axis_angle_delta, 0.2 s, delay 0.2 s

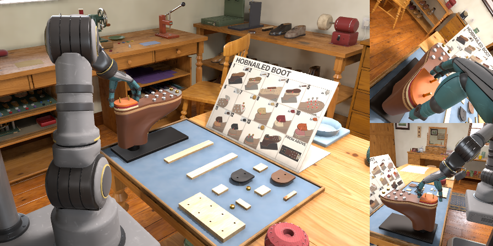R 366 350 200, 0 1 -100, 100 0 0, 74, tips 13 -4 104, 18 83 105, 3 82 105. Base. Camera -140 -553 609, 58 69 -43, 76 -64 -1

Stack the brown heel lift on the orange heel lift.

position: 0.1 -0.1 1.7; gripper: 7.4; thumb: 0.0 0.0 0.0; index: 0.0 0.0 0.0; middle: 0.0 0.0 0.0
base: 0.0 0.0 0.0
